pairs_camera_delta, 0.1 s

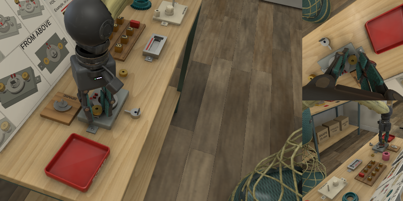R -128 16 678, -8 68 73, -89 27 -35, 33. Camera 567, 8 -68 -73

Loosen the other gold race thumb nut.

position x=+0 y=+0 z=+0 rotation rx=-2.3 ry=+18.4 rz=+19.5
